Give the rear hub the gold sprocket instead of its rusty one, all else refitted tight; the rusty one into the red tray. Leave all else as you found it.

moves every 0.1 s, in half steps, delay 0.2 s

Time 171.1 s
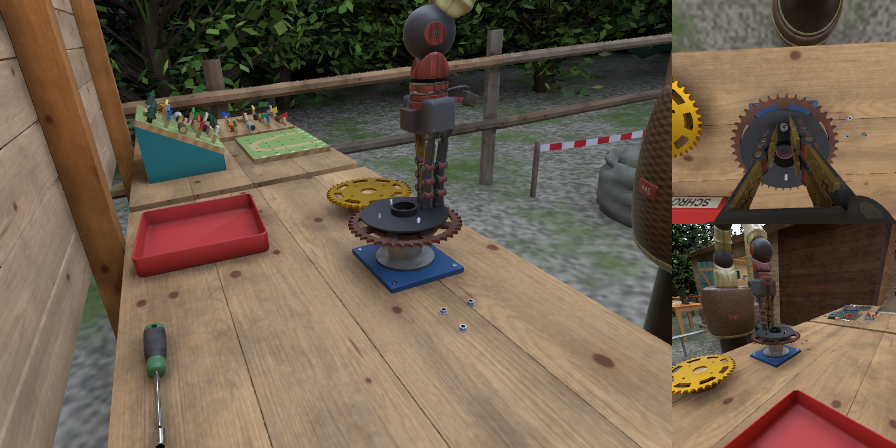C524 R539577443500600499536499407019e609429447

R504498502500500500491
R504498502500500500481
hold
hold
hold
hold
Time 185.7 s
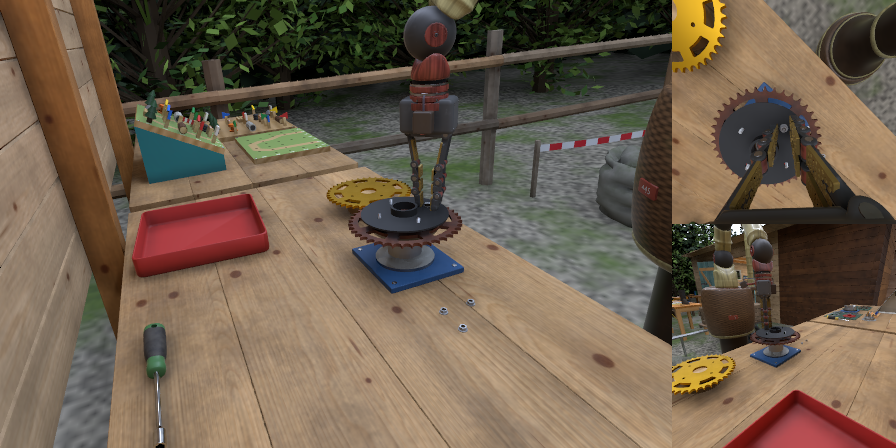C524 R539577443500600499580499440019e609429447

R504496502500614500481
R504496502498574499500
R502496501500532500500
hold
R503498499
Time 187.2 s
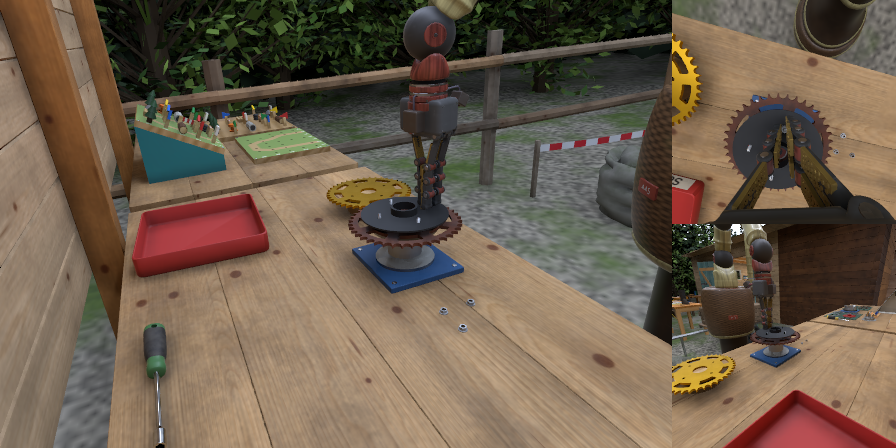C524 R539577443500600499577499436007e609429447

R503496499499378502500
R503496499499378502500
R503498499499378502500
R503498499499378502500
R503496499499378502500
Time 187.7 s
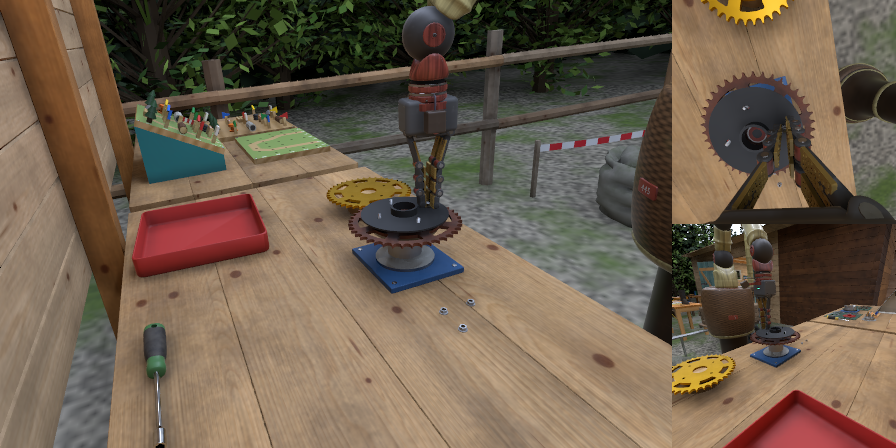C524 R539577443501600499594500535007e609429447

R503496499502378501500
R504496500502386501512
R504496502499426502500
R504496502497468501500
hold
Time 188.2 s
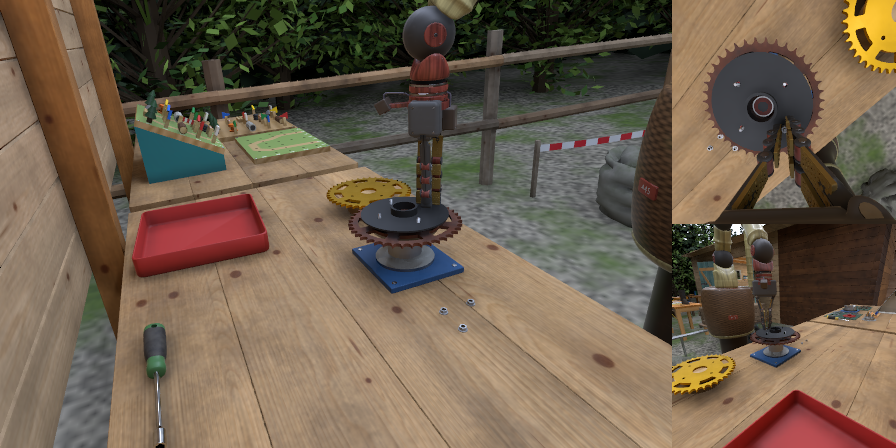C524 R539577442500600500521500598007e609429447

hold
hold
hold
R501496503
R501496503500508500500
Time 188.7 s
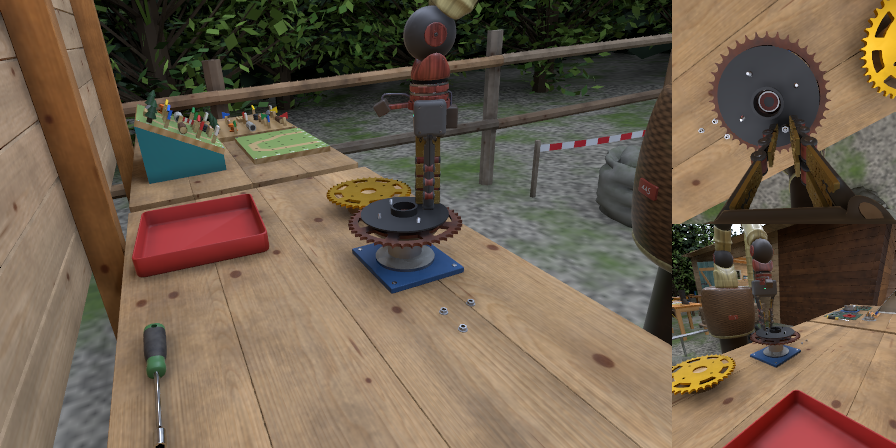C524 R539577442500600499515501599019e609429447

R501496503500546500500
R503498504500590500500
R504498502500616500500
R504496502500620500500
R502496501500620500500
R502496501500620500500
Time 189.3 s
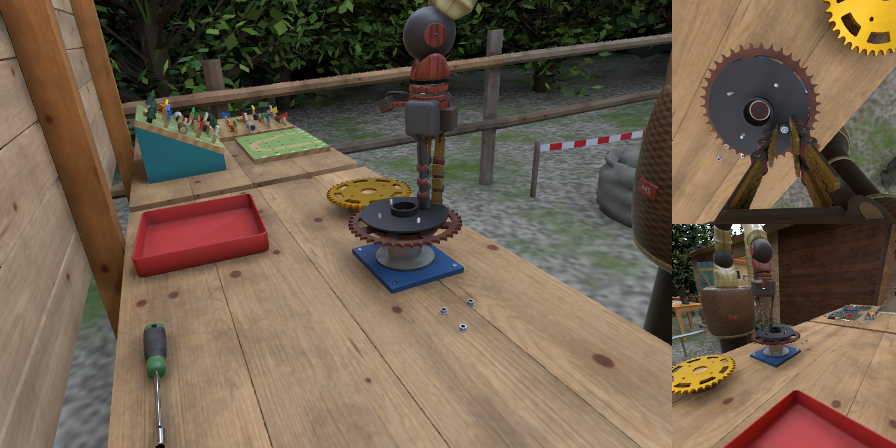C524 R539577443500600499569500573019e609429447

R504498502498622499500
R503496504498622499500
R503496504498622499500
R502496501500620500500
R504498502500620500500
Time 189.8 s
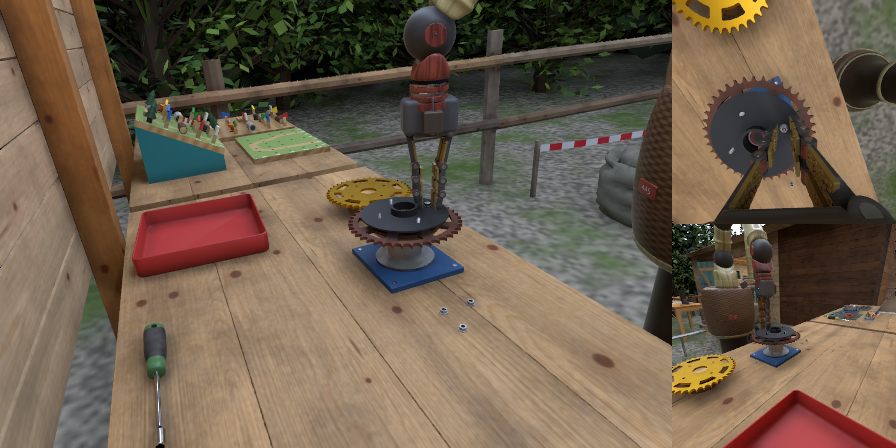C524 R539577443500600499597499477019e609429447

R504496502500620500488
R504496502498622499500
R502496501498614499481
R501498503500574500500
R501496503500532500500
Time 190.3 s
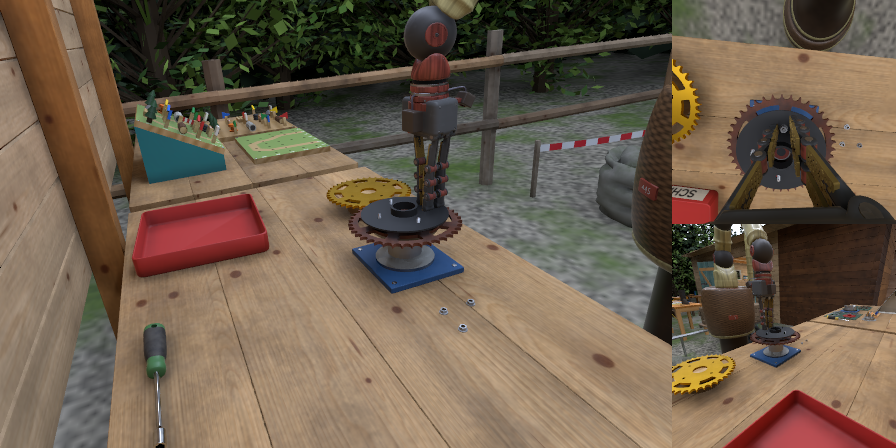C524 R539577443500600499529499404019e609429447

hold
hold
R503498499
hold
hold
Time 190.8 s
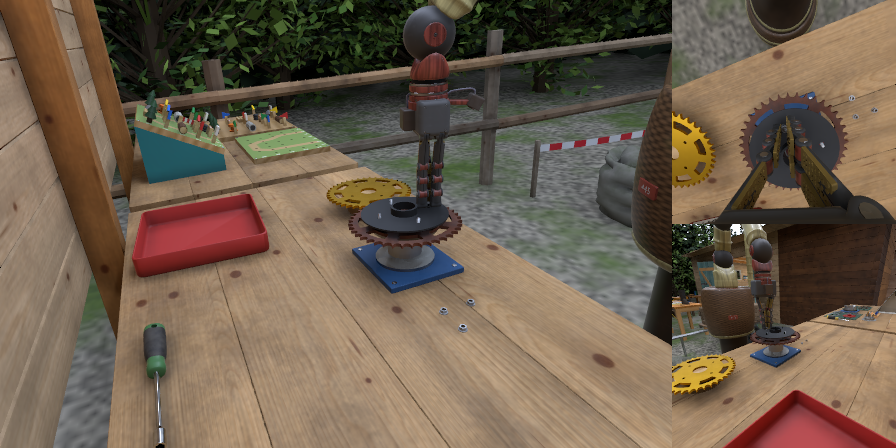C524 R539577443500600499506499400007e609429447

R503498499500452500500
R502498501500406500500
R502498501500380500500
R502498501500378500500
R502498501500378500500
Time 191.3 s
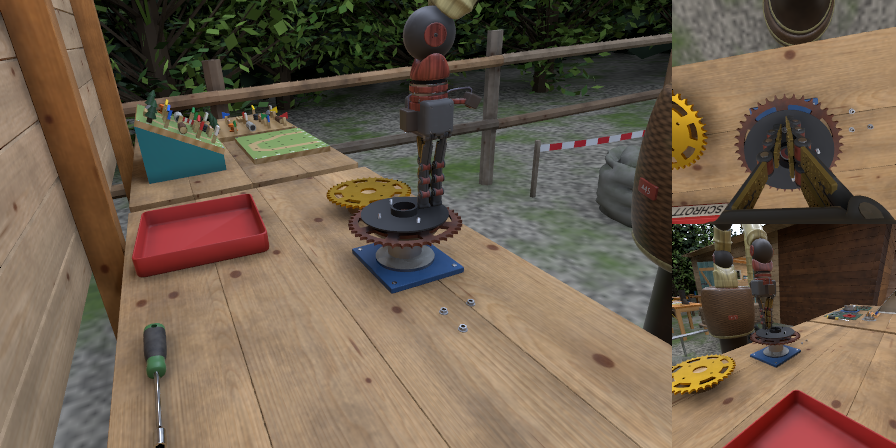C524 R539577443500600500544500410007e609429447

R503498499500378500500
R503496499499378502500
R503496499499378502500
R503498499500380500500
R503498499500380500500
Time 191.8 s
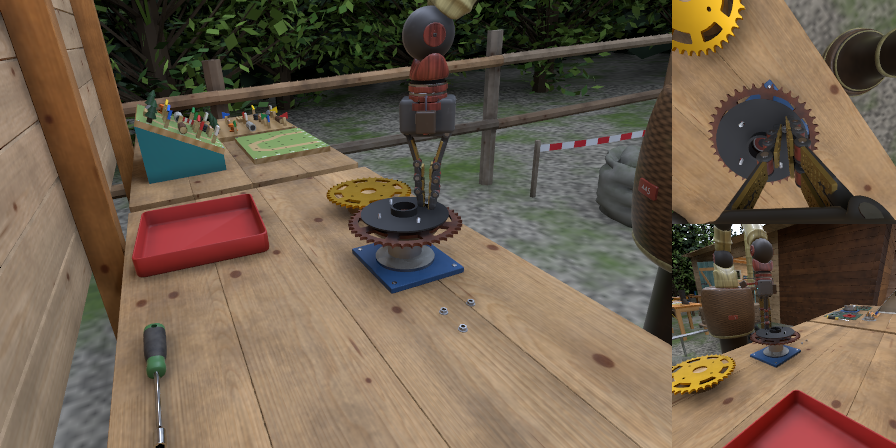C524 R539577443500600499600500494007e609429447

R503498499500378500500
R503496499499378502500
R503496499499378502500
R504496502499386502512
R504496502500426500500
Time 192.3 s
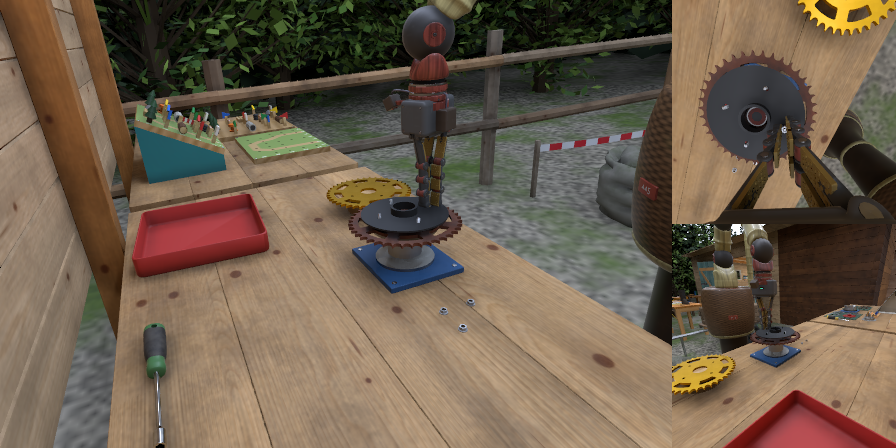C524 R539577443500600499555500583007e609429447

R504496502500470500500
hold
R502496501499500502500
hold
hold
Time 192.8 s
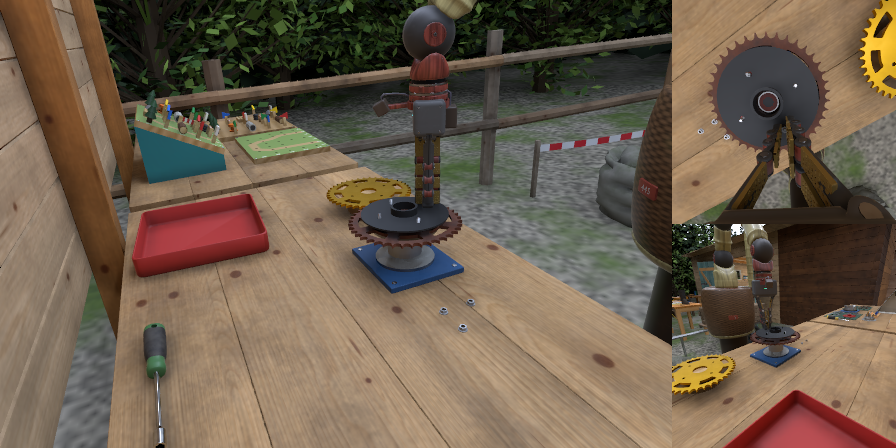C524 R539577442501600499515501599012e609429447

R503496504
hold
hold
R502496501500508500500
R501496503500546500500
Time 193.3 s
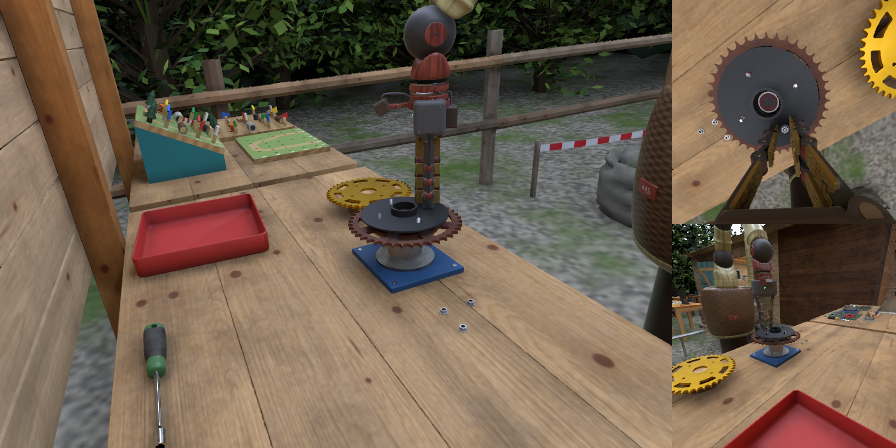C524 R539577443500600499515501599019e609429447

R503498504500590500500
R503498504500614500500
R504498502498620499500
R502496501498620499500
R504496502500622500500
